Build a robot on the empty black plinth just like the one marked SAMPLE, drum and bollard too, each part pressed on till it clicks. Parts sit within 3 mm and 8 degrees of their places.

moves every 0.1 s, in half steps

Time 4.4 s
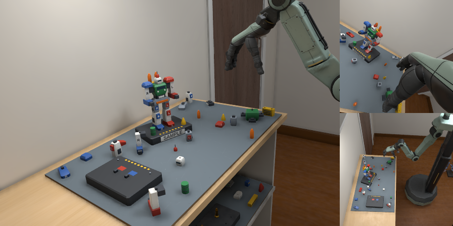C521 R564556497500600500436500576115t519487648i527625649m505626650r484626645e635568457

hold
Rm500498500
Ri497500500m500477498r500488501
Ri495500500m501448482r500451492
Ri494500499m502437455r502431465
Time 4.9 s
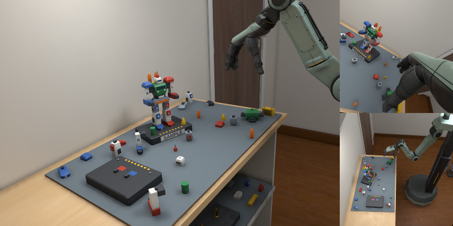C521 R564556497500600500436500576104t519487648i524625649m505596645r484604646e635568457

Ri495500499m502457451r503444438
Rm502483467r504476447
hold
Rm500499492
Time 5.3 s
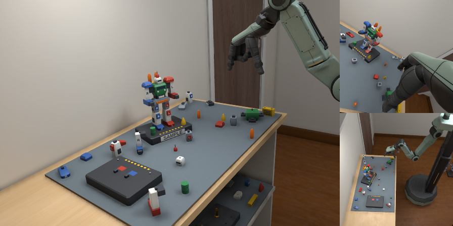C521 R564556497500600500436500576080t520487647i520620650m508553595r487549582e635568457

Ri500501500
R500498500503500503500t500503501i500498500
R500492500505498507500t500507501i500494500
R486498507t500510501i500492500
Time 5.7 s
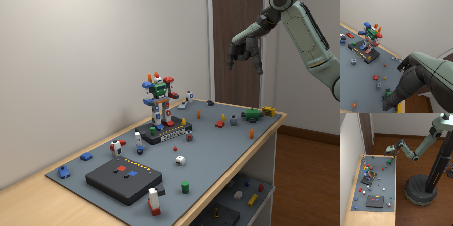C521 R564556497498600502435497576075t520491648i520616650m508553590r487549580e636568457

R463514519497500497500t500510500i500491500
R454530524495502493500t500510500i500491500
R456544523t500510500i500490500
R470544517t500510500i500490500
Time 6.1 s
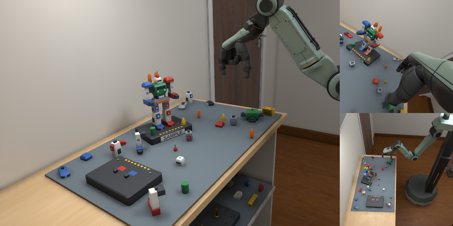C521 R555562501501600500435501576055t520504649i520604650m508553590r487549580e633566458

R485536508t500511500i500490500
R495524503t500511500i500496500
R499514502t500503500i500497500
Rt500503500
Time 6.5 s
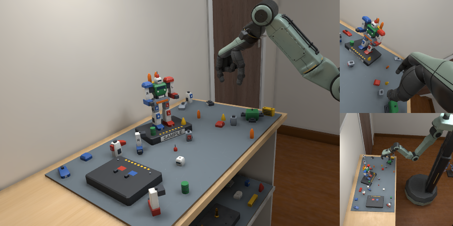C521 R553568502500600500435500576039t520516649i520596650m508553590r487549580e635567458

Rt500502500i500496500r500500499
Rt500512499i501487499m500500497r500500497
R500500500t500502500i500500499m501500500r499500500
Rm500500501r500500501
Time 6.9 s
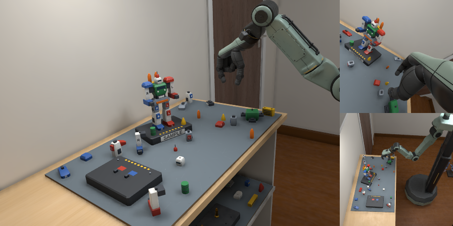C521 R553568502500600500436500576028t520523648i520587650m508552588r487549578e635568458

Ri499506500 B500500501
B500500505
Rt500499500 B500500511
B500500517
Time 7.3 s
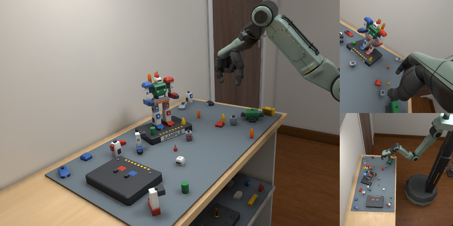C521 R552568501500600500435500576035t520519649i520594650m508552590r487549580e635568457

B500500522
R500500497 B500500527
B500500532
B500500537
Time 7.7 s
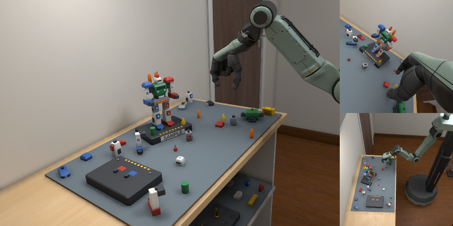C521 R546568488500600500428500570035t520519649i519594650m508552590r487549580e632568452

B500500541
B500500545
B500500549
B500500553
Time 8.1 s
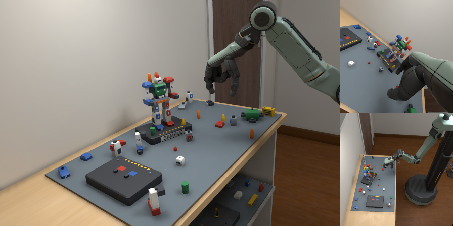C521 R538568467500600500420500559035t520519649i519594650m508552590r487549580e629568443

R498500499 B500500557
B500500559
B500500562
B500500564
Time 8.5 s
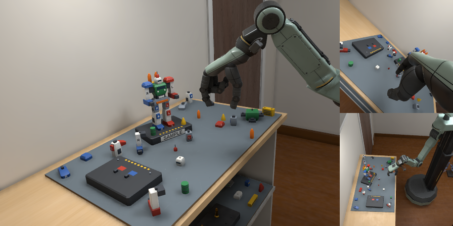C521 R533568442500600500411500546035t520519649i519594650m508552590r487549580e627568431

B500500566
B500500567
B500500569
B500500569
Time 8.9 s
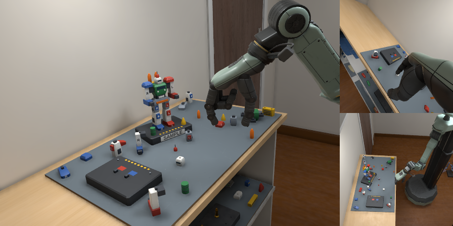C521 R533568404500600500403500524035t520519649i519594650m508552590r487549580e627568417

B500500569
B500500569
B500500568
B500500567
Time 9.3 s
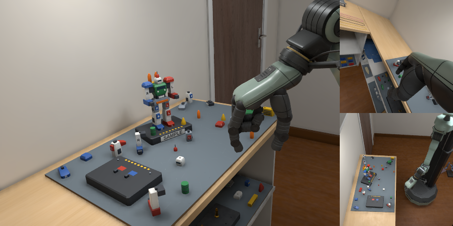C521 R540568374500600500400500505035t520519649i519594650m508552590r487549580e630567402

B500500565
B500500563
B500500561
B500500558
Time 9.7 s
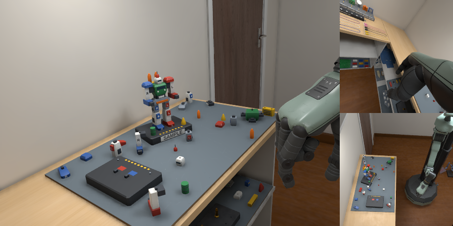C521 R553568345500600500401500486035t520519649i519594650m508552590r487549580e635567390

B500500555
B500500551
B500500548
B500500544
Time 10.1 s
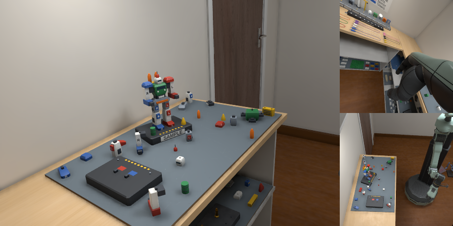C521 R570568320500600500405500468035t520519649i519594650m508552590r487549580e641568381

B500500540
B500500535
B500500530
R499500502 B500500524
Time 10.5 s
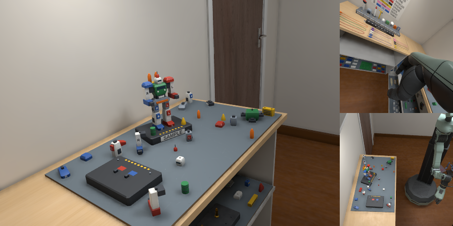C521 R582568307500600500410500457035t520519649i519594650m508552590r487549580e646568376

B500500519
B500500515
R497498503 B500500510
hold
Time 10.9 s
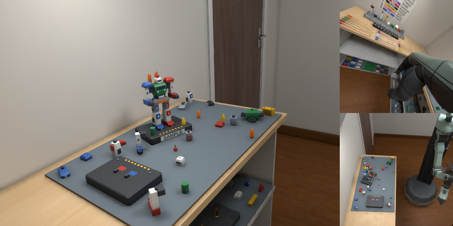C521 R588568302500600500412500453035t520519649i519594650m508552590r487549580e649568374

B504500500
R500500500 B512500499
R498502499 B522500499
B531500499
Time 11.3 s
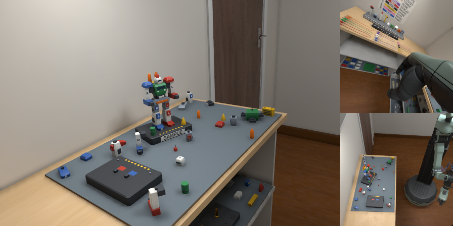C521 R584567300499600500412499453035t520519649i519594650m508552590r487549580e644568371

B538500500
B545500500
B551500499
B555500499
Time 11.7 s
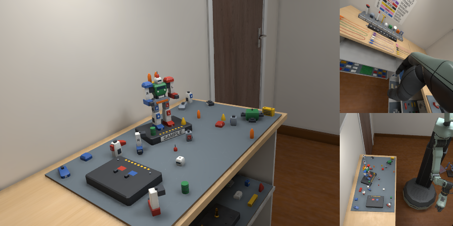C521 R566567291499600500412499453035t520519649i519594650m508552590r487549580e627568362

B558500499
B560500500
B560500500
B558500499
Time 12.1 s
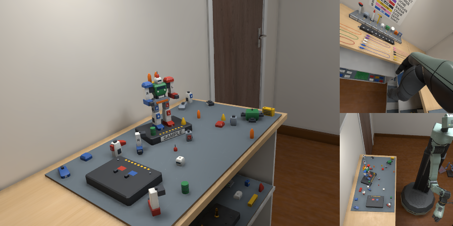C521 R545568280500600500412500453035t520519649i519594650m508552590r487549580e603568350

B555500499
B550500500
B544500500
B537500499
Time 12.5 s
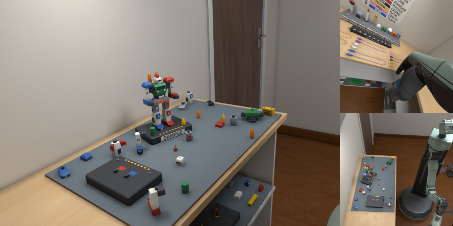C521 R524568269500600500412500453035t520519649i519594650m508552590r487549580e584568339

B529500499
B521500500
B512500500
B503500499
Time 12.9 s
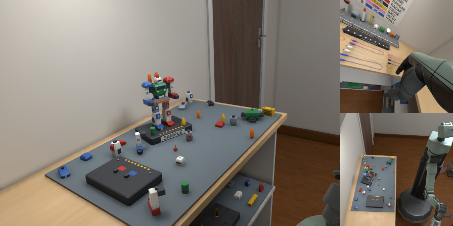C521 R513568263500600500412500453035t520519649i519594650m508552590r487549580e575567335

B499500495
B499500489
B500500483
B500500477
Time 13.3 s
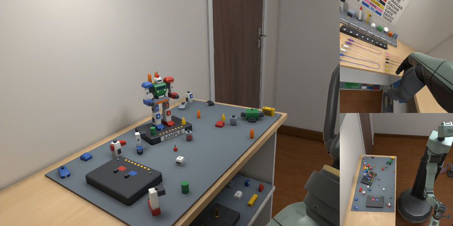C521 R512567266500600500411500455035t520519649i519594650m508552590r487549580e573568336

R497502500 B500500470
B500500465
R500498503 B500500460
B500500455
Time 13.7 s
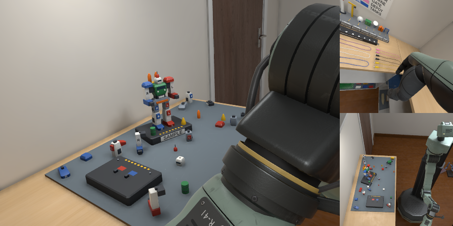C521 R500568277500600500407500464035t520519649i519594650m508552590r487549580e569568342

B500500450
R499500502 B500500447
B500500443
B500500440
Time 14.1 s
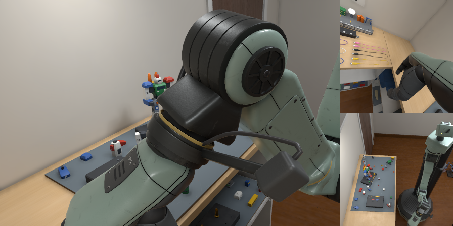C521 R483568301500600500402500482035t520519649i519594650m508552590r487549580e562568351

B500500437
B500500435
B500500433
B500500432
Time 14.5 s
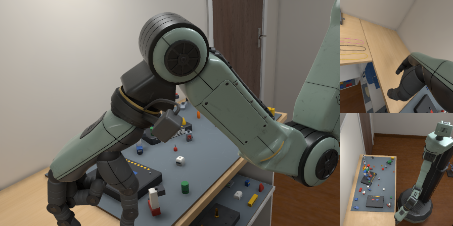C521 R469568330500600500400500502035t520519649i519594650m508552590r487549580e556568363

B500500432
B500500432
B500500432
B500500434
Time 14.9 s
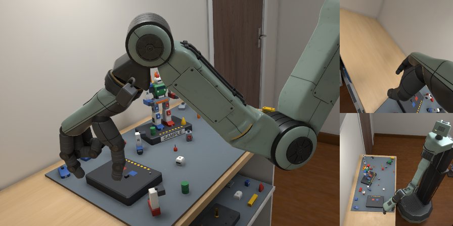C521 R461568359500600500402500520035t520519649i519594650m508552590r487549580e553568377

B500500436
B500500438
B500500440
B500500444
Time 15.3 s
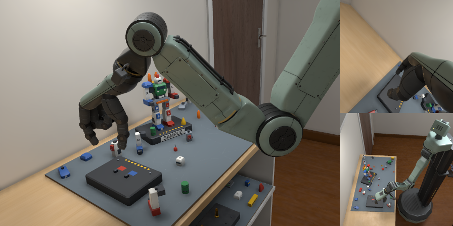C521 R459568395500600500409500541035t520519649i519594650m508552590r487549580e553568390

B500500448
B500500453
B500500457
B500500462
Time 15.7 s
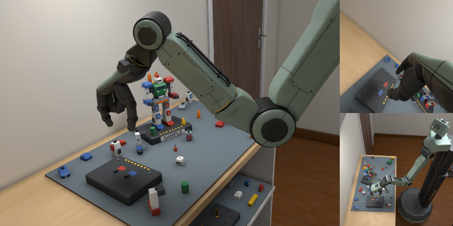C521 R463568419500600500416500554035t520519649i519594650m508552590r487549580e555568400

B500500467
B500500473
R500500497 B500500479
B500500485
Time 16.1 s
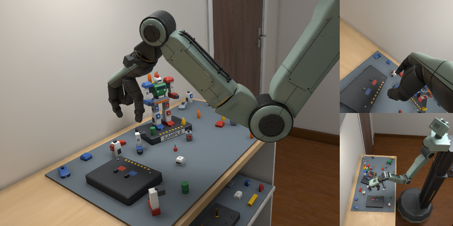C521 R466568432500600500421500561035t520519649i519594650m508552590r487549580e556568406

R500500497 B500500491
hold
hold
R499500502
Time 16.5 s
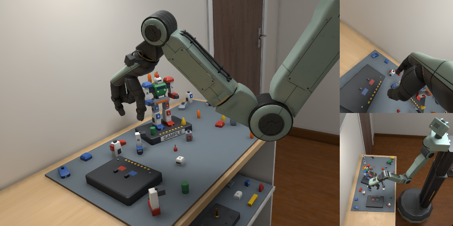C521 R467568434500600500422500563035t520519649i519594650m508552590r487549580e557568407

R495496509
R489496522500502500500
R475516545500504500500
R463538563502506501500
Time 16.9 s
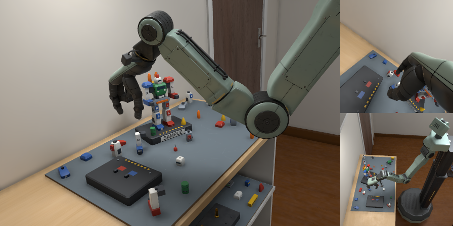C521 R464569439500600500423500564035t520519649i519594650m508552590r487549580e555566409

R456554573500508503500
R456560576502510504500
R456562576503512503500
R458562574505512504500
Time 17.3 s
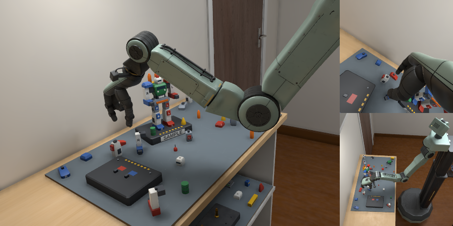C521 R454582456500600501428500569035t520518649i519594650m508552590r487549580e552564415

R458564574503512505500
R459564573503510505500
R465560562502508504500
R473554550503506503500
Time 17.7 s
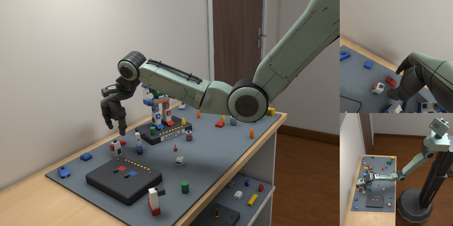C521 R445596471499600501433498574035t520518649i519594650m508552590r487549580e547559420

R479544534503504503500
R489534519
R495520509
R497510503
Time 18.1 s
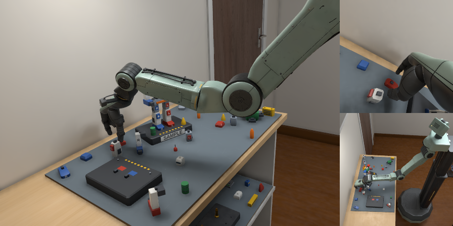C521 R442603476499600502434497575035t520518649i519594650m508552590r487549580e545557422

hold
hold
hold
hold
hold
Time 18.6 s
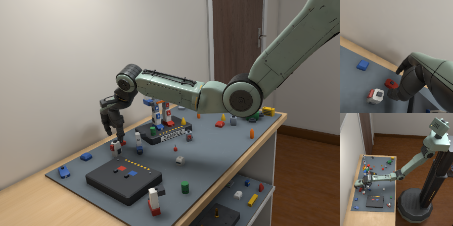C521 R442604477498600503434496575035t520518649i519594650m508552590r487549580e545557422

R503510500t500504500i500497500
R503522500502500501500t500505500i500495500
R502530501t500505500
R500528500t500504500i500496500
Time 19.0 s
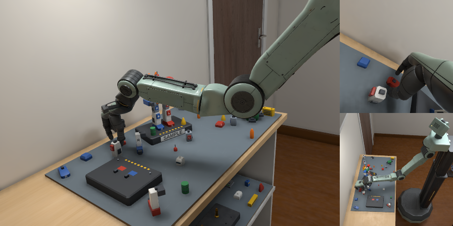C521 R442609477497600503434496575028t520523649i520589650m508552590r487549580e546558422

R500522500t500504500i500496500
R500514500t500504500i500496500
Rt500504500i500496500
Rt500505500i500496500
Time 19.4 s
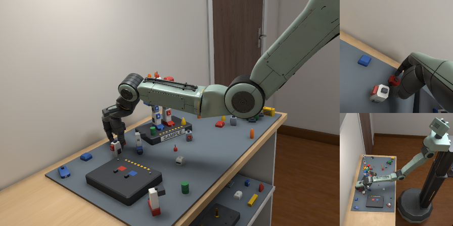C521 R442611476497600503434496575023t520526649i520585650m508552590r487549580e546558422

Rt500505499i500496500
Rt500506499i500496500
Ri500496500
Ri500496500
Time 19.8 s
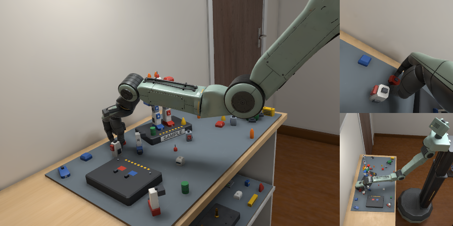C521 R442611476497600503434496575017t520530649i520581650m508552590r487549580e546558422

Rt499504500i500496500
Rt500504500i501496500
R499504502t500505500i501495500
R499506502t500506500i500495500
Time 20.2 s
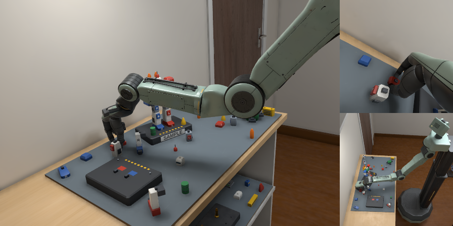C521 R442611476497600503434496575014t520530649i521575650m508552590r487549580e546558422

Rt500507500i500495500
Rt500505499i499500500
Rt501510497i501493498m500500499r500500499
Rt501518495i502486495m500500496r500500496
Rt502524493i503480493
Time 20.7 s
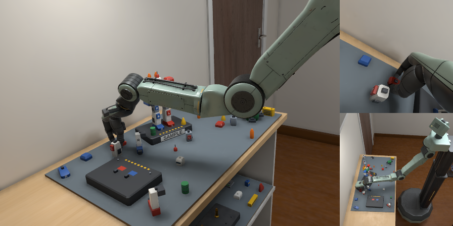C521 R442611476497600503434496575012t519532649i521573650m508553588r487549578e546558422

R502494501m500500496r500500496
R500478500m500500496r500500497
R500444497500498500500m500500496r500500497
R502418486m500500496r500500497
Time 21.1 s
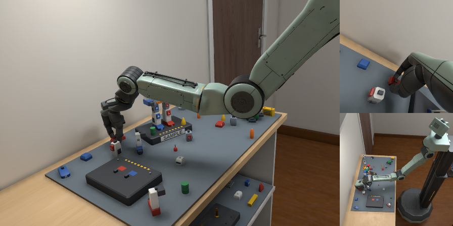C521 R442603476497600503434496575010t519533649i521573650m508553582r487549573e546558422

R508416460500496500500m500500496r500501497
R511432431m500500496r500501497
R513462411498496499500
R516488398498494499500m500501497r499501497
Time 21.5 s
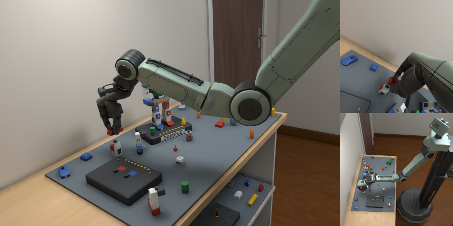C521 R445590460496600503431495573010t519533649i521573650m508553578r487550570e548561416

R517506394
R517510394500496497500
R518512395500496497500
R517516399498496499500
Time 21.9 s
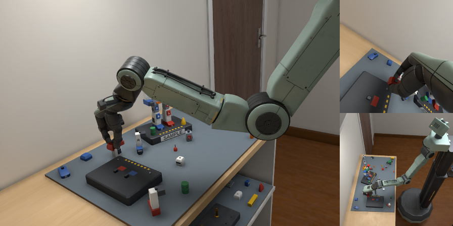C521 R449593437497600504429495571011t519533649i521573650m508554576r486551568e554566406

R514522409
R511524425498498499500
R507528451
R505530475
